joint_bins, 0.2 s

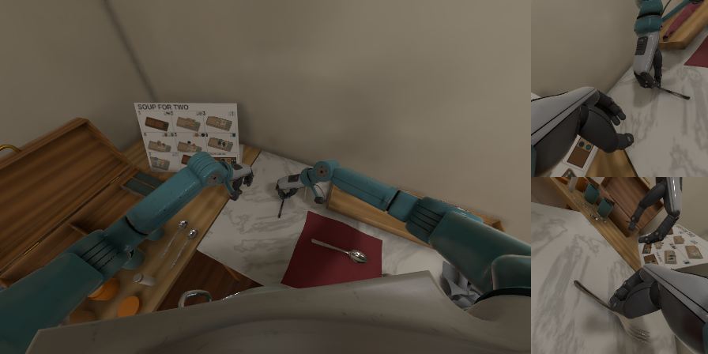R joints 39 34 -59 78 77 -44 -43, 467 -134 877, 3 6 -100, 40 91 6, 0, tips 14 43 124, 21 52 126, 4 51 124. L joints 39 19 -54 95 31 -66 15, 473 23 962, 0 0 -100, -77 64 0, 28, tips 15 -25 124, 21 -68 125, 4 -68 125. Torso joints 444. Base. Camera 104 -9 1493, 60 -8 -79, -13 -99 0

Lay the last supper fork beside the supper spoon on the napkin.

128 128 128 128 128 128 128 7 127 110 133 128 147 133 128 122 116 128 128 128 128 128 128 128 73 128 128 128 128 128 128 128 128 128 128 128 128 128
